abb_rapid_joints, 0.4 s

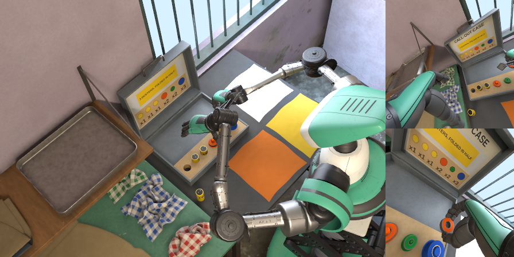R joints 86 42 -88 96 -136 76 -100, 604 -173 112, 0 0 -100, 94 -35 0, 33, tips 14 22 124, 23 70 126, 6 71 125, -10 43 56, -22 41 51. L joints 110 44 -69 108 73 -97 59, 512 124 395, 0 0 -100, -100 0 0, 96, tips 15 12 123, 21 -106 124, 4 -106 125, -13 -107 122, -28 -104 102. Torso joints 219. Base. Camera 13 838 1751, 33 -44 -83, -87 -48 -10
T_ROB_R: MoveAbsJ [86.3,42.2,-88.3,95.6,-136.4,76.1,-99.6], vmax, fine, tool0;
T_ROB_R: g_MoveTo 33.1;
T_ROB_R: Set_thumb [14.4,22.4,124.0];
T_ROB_R: Set_index [23.4,70.1,125.7];
T_ROB_R: Set_middle [6.0,70.8,125.0];
T_ROB_R: Set_ring [-10.0,43.1,56.1];
T_ROB_R: Set_little [-21.8,41.5,50.7];
T_ROB_L: MoveAbsJ [109.7,44.4,-69.2,108.3,73.1,-97.4,59.4], vmax, fine, tool0;
T_ROB_L: g_MoveTo 96.0;
T_ROB_L: Set_thumb [15.1,12.0,123.1];
T_ROB_L: Set_index [21.1,-105.6,124.2];
T_ROB_L: Set_middle [4.0,-106.2,125.3];
T_ROB_L: Set_ring [-12.5,-106.9,121.5];
T_ROB_L: Set_little [-28.1,-104.4,102.2];
Set_torso [219.4];
Set_base [0.0,0.0,0.0];

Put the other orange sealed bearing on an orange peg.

T_ROB_R: MoveAbsJ [87.4,34.7,-89.9,95.0,-136.9,78.9,-96.2], vmax, fine, tool0;
T_ROB_R: g_MoveTo 18.0;
T_ROB_R: Set_thumb [15.2,34.5,121.3];
T_ROB_R: Set_index [22.6,63.4,124.3];
T_ROB_R: Set_middle [5.9,65.0,123.9];
T_ROB_R: Set_ring [-10.1,43.4,56.0];
T_ROB_R: Set_little [-21.0,40.7,51.1];
Set_base [0.2,-0.2,0.0];
